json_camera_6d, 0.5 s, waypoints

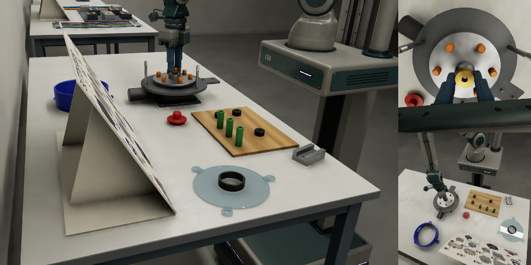R -79 -212 1209, -4 91 42, 50 -35 80, 30. Base. Camera 431, 4 -91 -42
{"arm": {"position": [-0.079, -0.212, 1.209], "rotation": [-0.867, -0.243, 0.436, 0.497, -0.347, 0.795], "gripper": 0.030}, "base": [0.000, 0.000, 0.000]}

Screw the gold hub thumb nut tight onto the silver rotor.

{"arm": {"position": [-0.079, -0.209, 1.210], "rotation": [-0.699, -0.328, 0.636, 0.714, -0.268, 0.647], "gripper": 0.001}, "base": [0.000, 0.000, 0.000]}
